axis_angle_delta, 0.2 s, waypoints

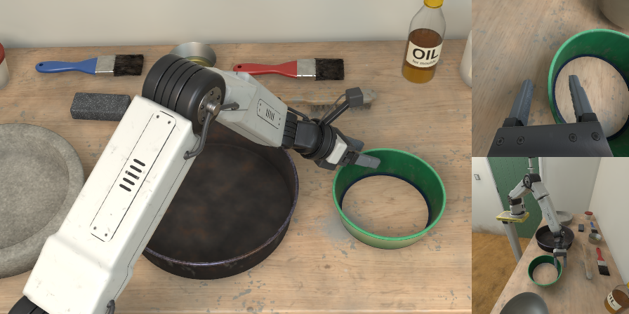R 553 -416 52, 18 -80 -58, -89 -39 26, 46. Camera -230 -249 1044, 62 4 -79, 2 -100 -4

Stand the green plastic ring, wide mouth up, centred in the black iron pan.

position: 0.0 0.0 0.1; rotation: 0.65 0.41 -0.64 0.5; gripper: 0.0
